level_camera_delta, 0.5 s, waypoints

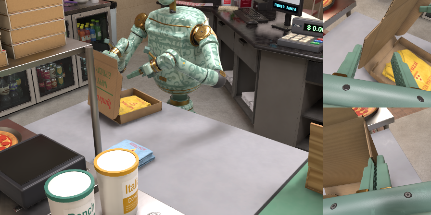R -360 725 2019, -70 39 -60, -65 1 76, 2. L -149 677 1782, -86 45 25, 33 10 94, 52. Base. Camera 1810, -1 43 90, 100 1 0

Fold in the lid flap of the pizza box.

R499500501499500500498 L490460500502540515500 B500500500
